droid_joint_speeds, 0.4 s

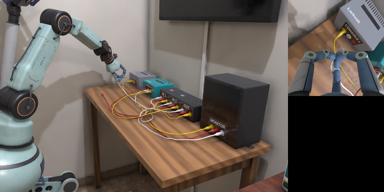R joints -35 16 94 -32 26 126, 567 331 71, 55 23 -81, 36 -93 -2, 0, tips 0 -8 133, 5 4 129, -7 7 133. Torso joints 24. Base. Camera 45 -1046 436, 42 85 -31, 90 -44 1

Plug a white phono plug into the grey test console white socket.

[0.04, 0.25, -0.19, -0.17, -0.03, 0.28, 0.95, 0.000, 0.003, 0.000, -0.003, 0.000, 0.000, 0.000, 0.001, 0.000, 0.000, 0.000, 0.000, 0.000]
